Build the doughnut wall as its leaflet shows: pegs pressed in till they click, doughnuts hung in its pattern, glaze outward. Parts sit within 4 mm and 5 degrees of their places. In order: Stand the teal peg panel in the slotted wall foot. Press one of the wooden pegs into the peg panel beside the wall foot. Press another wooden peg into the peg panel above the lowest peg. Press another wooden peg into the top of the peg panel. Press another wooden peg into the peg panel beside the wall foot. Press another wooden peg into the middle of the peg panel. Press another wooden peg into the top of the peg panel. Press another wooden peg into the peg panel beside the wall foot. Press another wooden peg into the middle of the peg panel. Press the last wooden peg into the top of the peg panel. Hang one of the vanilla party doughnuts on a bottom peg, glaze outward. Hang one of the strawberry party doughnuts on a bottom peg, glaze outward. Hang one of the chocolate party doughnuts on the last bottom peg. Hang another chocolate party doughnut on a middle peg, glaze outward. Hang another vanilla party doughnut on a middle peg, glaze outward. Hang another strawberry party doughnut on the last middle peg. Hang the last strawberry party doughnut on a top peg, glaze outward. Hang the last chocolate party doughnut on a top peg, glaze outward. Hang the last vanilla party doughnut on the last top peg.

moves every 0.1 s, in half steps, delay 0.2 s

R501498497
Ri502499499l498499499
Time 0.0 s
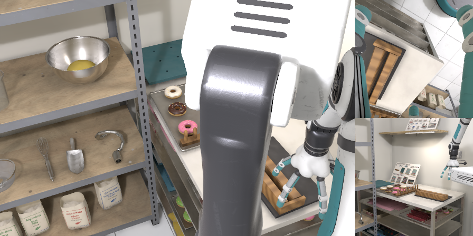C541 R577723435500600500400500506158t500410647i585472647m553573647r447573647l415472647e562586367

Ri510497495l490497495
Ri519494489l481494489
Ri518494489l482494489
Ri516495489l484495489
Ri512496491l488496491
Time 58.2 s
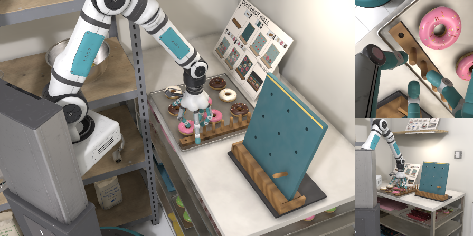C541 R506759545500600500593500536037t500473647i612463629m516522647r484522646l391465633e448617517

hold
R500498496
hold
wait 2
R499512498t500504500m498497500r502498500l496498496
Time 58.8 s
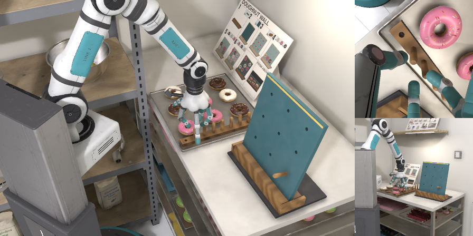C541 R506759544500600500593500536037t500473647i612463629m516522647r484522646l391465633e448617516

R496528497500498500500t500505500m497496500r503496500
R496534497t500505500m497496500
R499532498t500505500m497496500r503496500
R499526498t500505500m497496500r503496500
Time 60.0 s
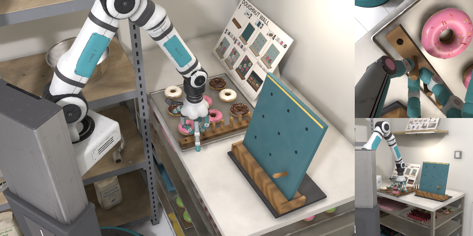C541 R505768544500600500593500537011t500487648i612463629m508511648r492512648l389464631e454621519

R499478498t500529478m484478481r515480482l505502504
R499454498t500523483i494502505m487482486r512484486l506502505
R502434492500500496500i494502505l506502505
R508424485500500491500t500522484i494502505l506502505
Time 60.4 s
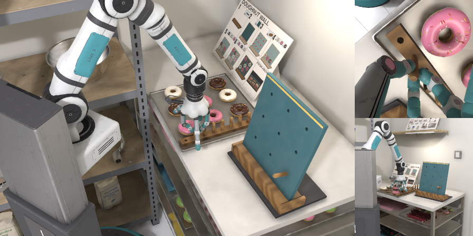C541 R506765544500600500593500537008t500489646i607465634m507510646r493510646l393465635e453620519

R517426468501500481500i494502504l504501503
R530438450503500471500i494502504m488482486
R536458440504500466500i494502504
R540474435505500463500i493502504
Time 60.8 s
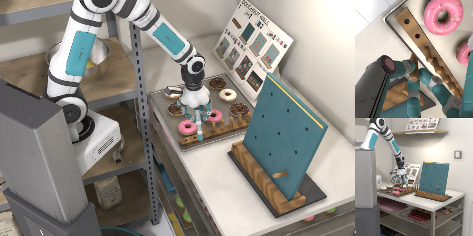C541 R509750540510599501592490537008t500489646i600467639m507510646r492511646l399467639e442613512

R542480435505500463500t500525482m486480483r514481484
R543480432507502462500t500526481m485478482r515480483
R545480431508502464500t500528477i497501502m484476479r517478480l501500500
R545480431509502466500t500530476i497501502m483475478r517477479
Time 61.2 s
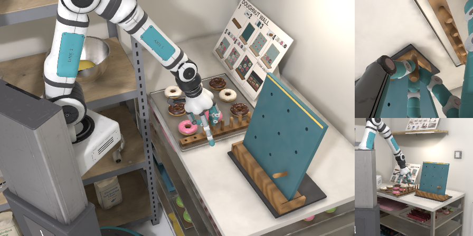C541 R518744526536593505586465536008t500489646i593469643m507510646r492511646l400467640e433609505

R547480427510502468500
R551476421512502467500t500529476i499500500l504502502
R553476417513500466500l506502503
R552476415513500466500l506502504
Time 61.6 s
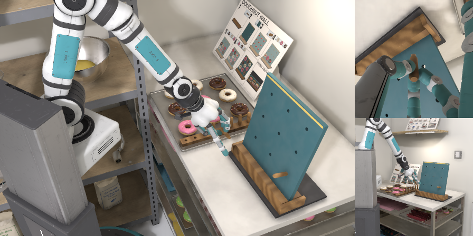C541 R528740512558581510575442532008t500490645i591470645m507510646r492511646l401468640e431608500

R555476416516500466500i499501500l506502503
R554476419516498466500
R553478420519496467500
R553478422519494467500
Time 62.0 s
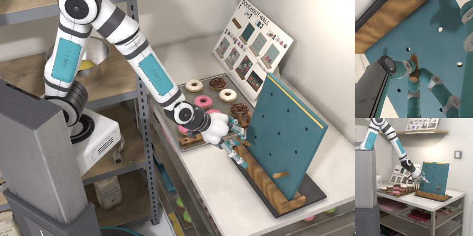C541 R540735494576563519558422524008t500490645i590471645m507510646r492511646l408470644e437610493

R552480427517492468500
R550482433518490470500
R549486442515490474500
R551492455512490476500
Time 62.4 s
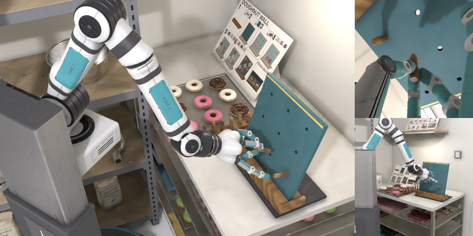C541 R552730478586540530537409515008t500490645i589471645m507510646r492511646l410471645e448616481

R549496476508492482500
R543502495504494491500
R525502505502498495500
Rt500529477r518477478l501500500
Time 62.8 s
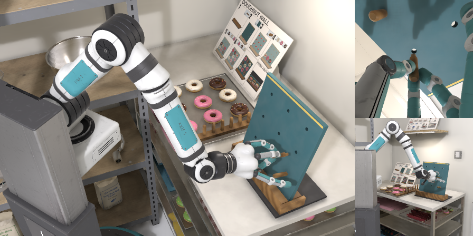C541 R563728470589525539523403509008t500490645i589471645m507510646r492511646l410471645e458625471

hold
hold
hold
hold
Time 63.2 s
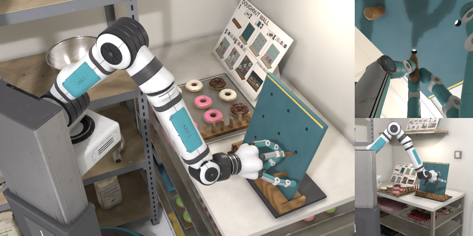C541 R565728471589523540521403509008t500490645i589471645m507510646r493511646l411471645e461628470

R499498503
R497498504
hold
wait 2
R503500505501500497500
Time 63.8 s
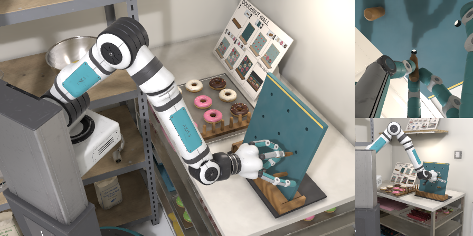C541 R565729471589523540521403509008t500490645i589471645m507510646r493511646l411471645e461628470

R509500509503500496500
R512502510503500496500
R511502508
R510502506
R510500506
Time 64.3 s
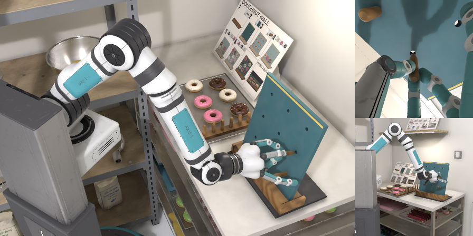C541 R567729472589521540519402508008t500490645i589471645m507510646r493511646l411471645e463629470

R508500507
R508502507
R511502508
R515502510
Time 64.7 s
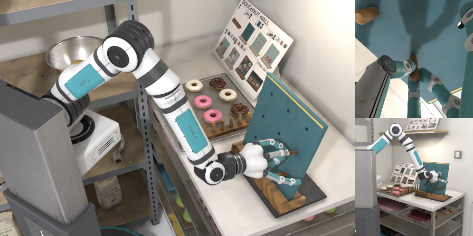C541 R569730473589520540519402508008t500490645i589471645m507510646r493511646l411471645e464630471

R515502510
R516502509
hold
hold
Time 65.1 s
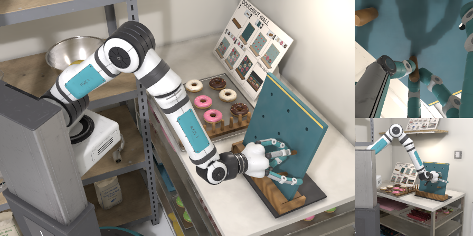C541 R570730474590520540519402508007t500490645i589471645m507510646r493511646l411471645e465631471

R505500504
R502500504
hold
hold
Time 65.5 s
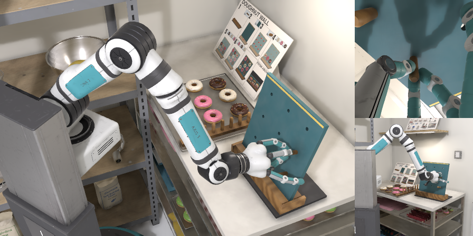C541 R572730474589520540519402508007t500490645i589471645m507510646r493511646l411471645e466631471

R500498504t500515490m491486490r510487491
R499498503t500501500m500499500r500499500
R497498504t500499500m500501500r500501500
R496498502m500501500
R496498502t500500499m500500499r500500499
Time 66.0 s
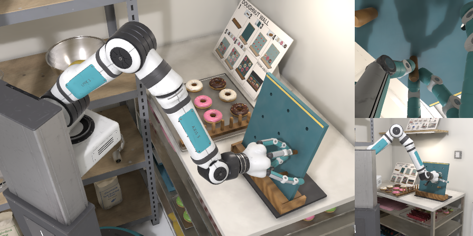C541 R571730474589520540519402508009t500489646i589471645m507510647r492511646l411471645e465631471

R493498499t500499499i502499499m501501499r500500499l498500499
R480494492498500501500t500495499i503499499m504504499r498504499l497499499
R466488487497500504500t500490500i512496494m506508500r495507500l487496493
R448486487497502506500t500488501i513496492m507509501r492510500l484495491
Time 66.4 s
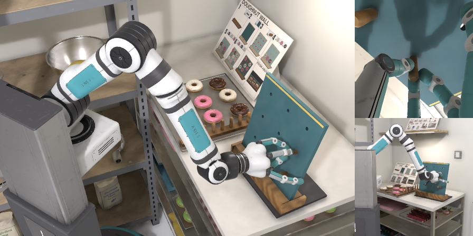C541 R571730474589520540519402508013t500487646i589471645m508512646r491513646l411471645e465631471

R436488495494504510500t500491501i515495489r494507501l485495490
R436496520490508519500i511496491r497503501l488496491
R441504547486512525500i509497493
R449512566482512530500l495498496
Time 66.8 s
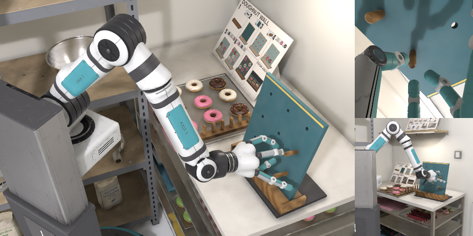C541 R561728472589526538524403510035t500475646i602467637m514520647r485521646l396466636e458625472

R455518576480510531500i504499497
R456520580480506531500l499500499
R456520583480504531500l498500498
R454520583481504533500
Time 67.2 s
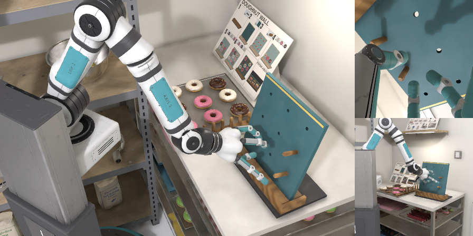C541 R550731484584547526544412519038t500473646i612464630m516521647r484522647l389464631e447615484

R452522584481502533500l497499497
R454522583484500534500
R456522583485500535500
R457522582487500534500
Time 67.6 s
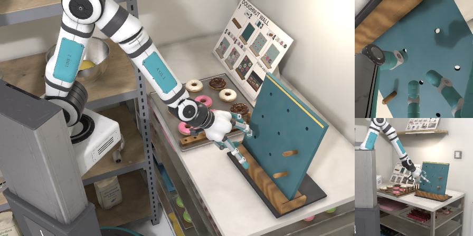C541 R540736501571568515563428528038t500473646i613463629m516522647r484522647l389464631e438610495

R459522581487500534500
R458524579489500535500
R458524579490498537500
R459522576493498538500
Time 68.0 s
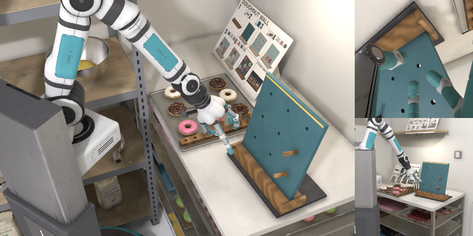C541 R531741518552585507579449535038t500473646i613463629m516522647r484522647l388464630e435609502

R463522572496500539500
R465520566496500539500
R468522563496500536500
R472530554498502530500
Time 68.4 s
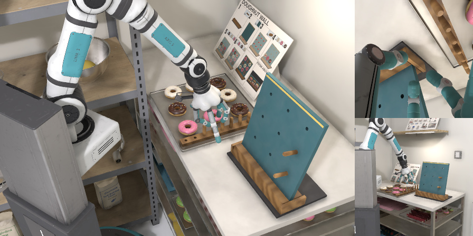C541 R522747535527596502589475537038t500473646i613463629m516522647r484522647l388464630e440612509

R477538542500502525500
R485542526500500518500
R492538511500500509500
R496522500
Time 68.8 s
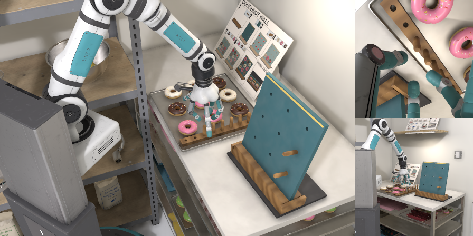C541 R515753547504600500593497536038t500473646i613463629m516522647r484522647l388464630e449617516

R499506498
hold
hold
hold
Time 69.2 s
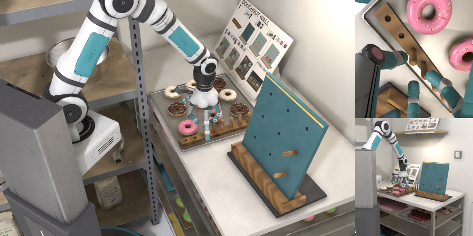C541 R514759548500600499593500536038t500473646i613463629m516522647r484522647l388464630e453620519

hold
R498498496
R500498496
hold
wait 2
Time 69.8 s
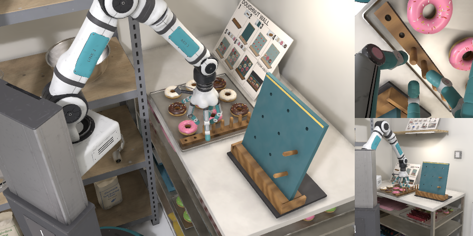C541 R514759548500600500593500536038t500473646i613463629m516522647r484522647l388464630e453620518

R496512497t500503501m497496500r503497500l499500499
R496528497t500504501m497495500r504496500
R499536498t500505500m497495500r504495500
R499534498t500506499m496495499r503495499
R499526498t500506499m496495499r503495499l498499498
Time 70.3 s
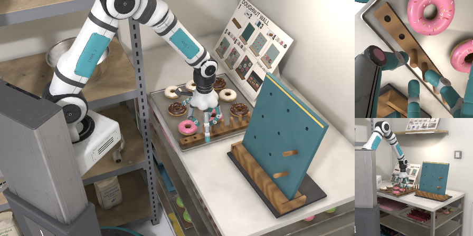C541 R514762548500600500593500536032t500476647i613463629m514519647r486520647l389464631e454622519

R498516496t500505500m496495500r503495500
R499506498t500504500m497496500r503496500
Rt500505500m497496500r503496500
Rt500505500m497495500r503496500
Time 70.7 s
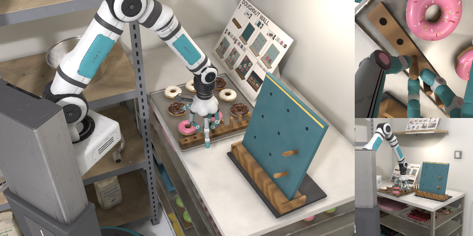C541 R514768548500600500593500536019t500482646i613463629m510513647r489514647l389464631e458624521

Rt500505500m497496500r503496500
Rt500506497m496495497r504495497
Rt500518487i497501503m490486488r510486488l502501502
R499496498t500528477i494502505m484478479r516478479l505502504
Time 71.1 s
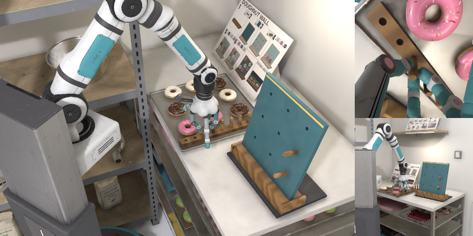C541 R514768548500600500593500536011t500486647i613463629m508510648r492511648l388464630e458625521

R499476498t500531474i493502506m483477477r518476477l507502506
R499454498t500529476i494502505m483477479r517477479l507502506
R501432493501500497500i494502505l505501504
R505420484501500493500i494502505l503501502
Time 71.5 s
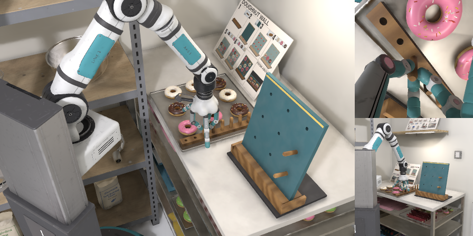C541 R514766548500600500593500536007t500488645i608465634m506508646r493510646l394466635e457624520

R517418468501500481500i494502504l503501502
R527426454502500470500
R531442443504502464500l503501502
R534458436505502463500t500528477i496501502
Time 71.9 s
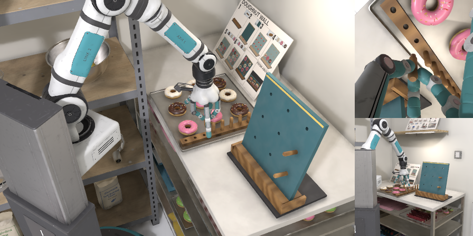C541 R516751544507600500593493536007t500489645i601467639m506509646r493510646l400467640e447616514

R536464436505502463500i495502503l503501502
R538464435505502463500
R539462432507504462500i495501502r517476478
R539462429510504463500
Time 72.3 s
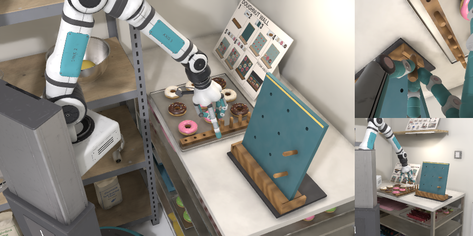C541 R524740532533594503588468535007t500489645i596469642m506509646r493510646l402468641e435610506

R541460428510502463500i497501501
R545458424510502463500i497501501
R548456420512502464500
R549454417513500466500
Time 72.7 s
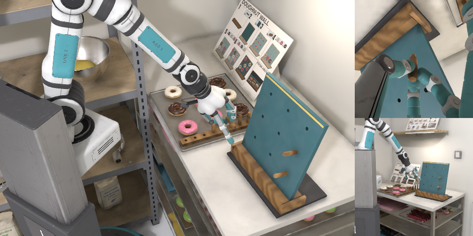C541 R534732518557582508577443530007t500489645i591470644m506509646r493510646l403468642e429607500

R548454416516498466500
R550454415516498466500
R552454415516496466500
R552454415517492468500
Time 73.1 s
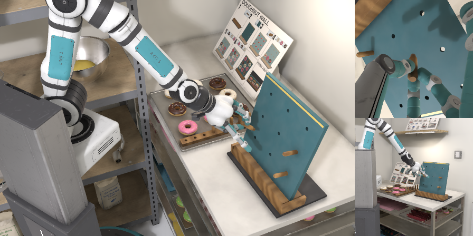C541 R544723501576563516559423523007t500489645i589471645m506509646r493510646l403468642e429607495

R552454418517488468500
R552458423518486470500
R552466436515486474500
R552474452512488480500
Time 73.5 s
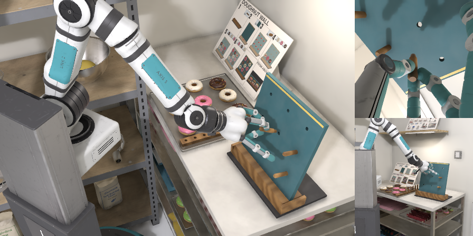C541 R555712483587541527539409515007t500489645i589471645m506509646r493510646l403468642e437610487

R549486476509492486500
R541496496504494491500
R522500504
hold
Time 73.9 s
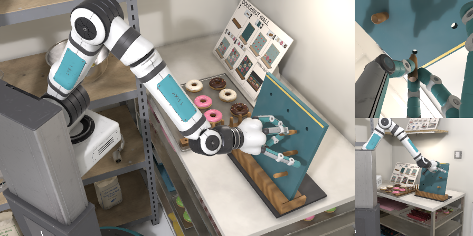C541 R567707472589525538524403509007t500489645i589471645m506509646r493510646l403468642e448616478

R498496501
Rt500528478m483478478
R501498502
R505500509499502498500
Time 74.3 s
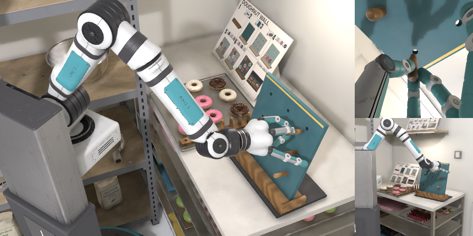C541 R570707473589523540522403509007t500489645i589471645m506509646r493510646l403468642e450618477

R508498516
R511500517499502498500
R512500510
R510502506
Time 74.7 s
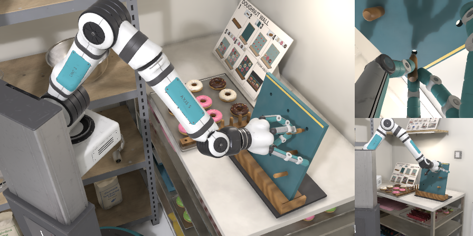C541 R571707474589523539521403509007t500489645i589471645m506509646r492510646l403468642e451618478

R510500506
R510500506
R510500506
R511502508
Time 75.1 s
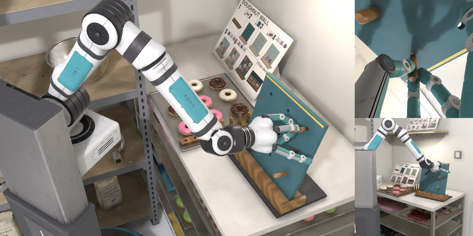C541 R574707476590523538521403509007t500489645i589471645m506509646r492510646l403468642e453619478

R514502509
R514502509
R516504509
hold
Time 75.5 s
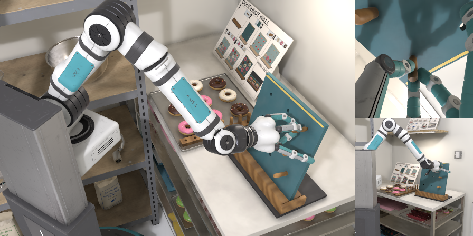C541 R575708476590523538521403509007t500489645i589471645m506509645r492510646l403468642e454620478

hold
R505500504
R503500505
hold
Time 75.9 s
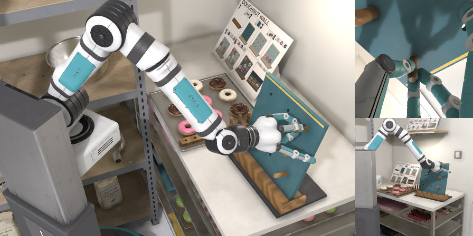C541 R577708477590523538521403509007t500489645i589471645m506509645r492510646l403468642e455621478

hold
R502498504t500522485m487483486r514481484
R499498503t500508496m495494496r505493496
Rt500499500m500501500r500500501
R498498501r500501500
R496498500t500500499m500500499r500500499
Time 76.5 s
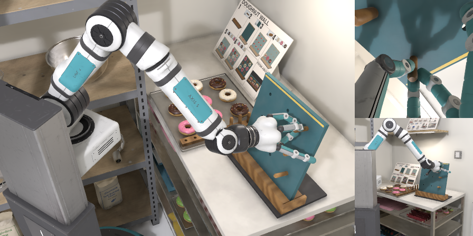C541 R577708477590523538521403509008t500488646i589471645m506509646r492510646l403468642e455620478

R493498499t500500499m500500499r500500499
R480494492t500498499i502500499m502502499r499502499l499500499
R466490487t500493500i509497496m506507500r496506499l494498496
R447490485497502504500t500488501i513496493m508510501r493510499l490497493
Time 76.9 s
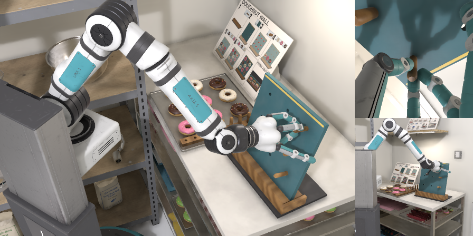C541 R576708477590523538521403509012t500486646i589471645m507510646r491512647l403468642e454620478

R435494496496504509500i516495490m507510501r494509500l488496491
R432510525491508516500i513496491r496505501l491497492
R439528555487514523500i511496492l493498494
R450538576483514527500i507498494l496499496
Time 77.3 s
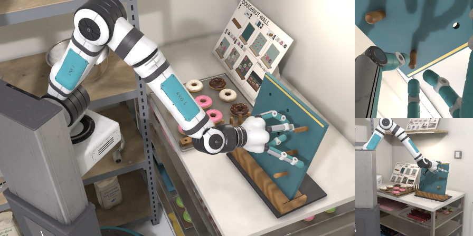C541 R566707474589526537524403510032t500475646i601467639m514519646r485520646l395466636e447616479

R456544587482512530500t500499500
R457546589481510533500i502499498l498499497
R456546587481508533500i503499497l498499498
R457544586482504534500
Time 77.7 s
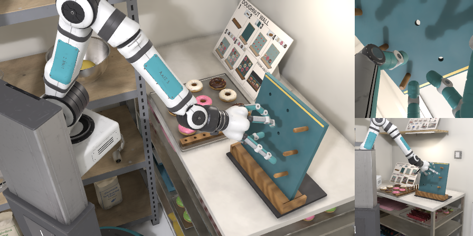C541 R555715488586546524542411518038t500473646i610464632m516522646r484522647l389464631e436610490

R459544585482502534500
R462544582485500535500
R461544580487500534500
R463542576487498534500
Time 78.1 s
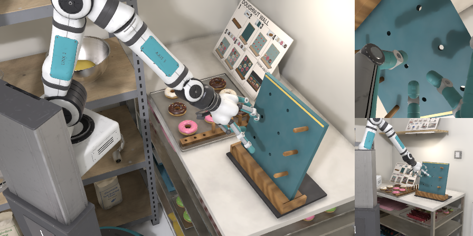C541 R546725507572568513563427526038t500473646i611464631m516522646r484522647l387463629e431608497

R463544579488498536500
R464542578490498537500
R464540573493498538500
R467538570493498538500
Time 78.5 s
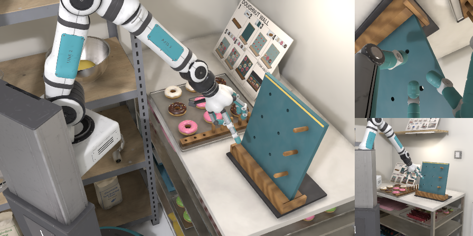C541 R538735523552585506579449533038t500473646i611464631m516522646r484522647l387463629e435609503

R468538567493498538500
R470538563496500539500
R471538561499500537500
R475542552501498531500
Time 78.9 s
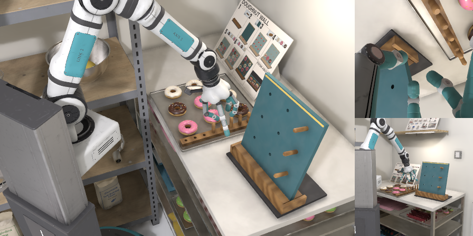C541 R530744538527596500590475536038t500473646i611464631m516522646r484522647l387463629e444614511

R480548540500498525500
R487548523500500516500
R494542510500500509500
R496524502
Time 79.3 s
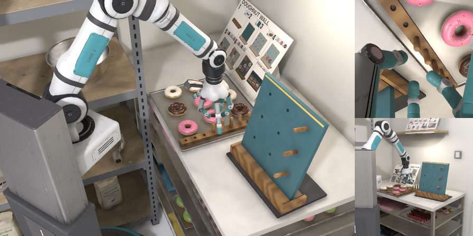C541 R524753550504600499593497537038t500473646i611464631m516522646r484522647l387463629e454621519

hold
hold
hold
R500512496t500501500i502499498m500499500r501499500
